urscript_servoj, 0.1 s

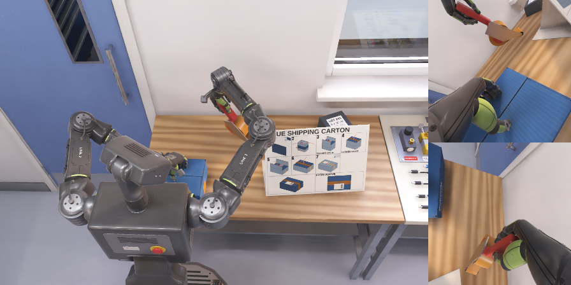R joints 101 32 -95 67 91 -80 -16, 598 -227 1085, -13 -43 -89, 64 65 -41, 16, tips 14 31 124, 22 62 125, 4 64 125, -13 59 121, -28 61 109. L joints 99 14 -118 124 41 -67 103, 375 -32 941, 1 0 -100, -91 41 -1, 59, tips 14 -9 124, 21 -83 125, 4 -82 125, -13 -85 122, -28 -87 109. Torso joints 469. Base. Camera -545 -336 2331, 61 9 -79, 6 -100 -7
servoj([1.7648, 0.5596, -1.6550, 1.1767, 1.5817, -1.3896, -0.2790]) # right
rq_move(212) # right
set_thumb([0.014, 0.031, 0.124]) # right
set_index([0.022, 0.062, 0.125]) # right
set_middle([0.004, 0.064, 0.125]) # right
set_ring([-0.013, 0.059, 0.121]) # right
set_little([-0.028, 0.061, 0.109]) # right
servoj([1.7300, 0.2454, -2.0573, 2.1636, 0.7242, -1.1657, 1.8021]) # left
rq_move(99) # left
set_thumb([0.014, -0.009, 0.124]) # left
set_index([0.021, -0.083, 0.125]) # left
set_middle([0.004, -0.082, 0.125]) # left
set_ring([-0.013, -0.085, 0.122]) # left
set_little([-0.028, -0.087, 0.109]) # left
set_torso([0.469])
set_base([0.000, 0.000, 0.0000])

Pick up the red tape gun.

servoj([1.7567, 0.4713, -1.6423, 1.1126, 1.6163, -1.4586, -0.4020]) # right
rq_move(252) # right
set_thumb([0.016, 0.061, 0.112]) # right
set_index([0.021, 0.047, 0.120]) # right
set_middle([0.005, 0.051, 0.118]) # right
set_ring([-0.012, 0.058, 0.121]) # right
servoj([1.7238, 0.2437, -2.0616, 2.1616, 0.7190, -1.1662, 1.8055]) # left
set_thumb([0.015, -0.011, 0.125]) # left
set_index([0.021, -0.084, 0.125]) # left
set_middle([0.004, -0.084, 0.126]) # left
set_ring([-0.012, -0.084, 0.122]) # left
set_little([-0.027, -0.086, 0.109]) # left
set_base([0.000, 0.000, -0.0001])
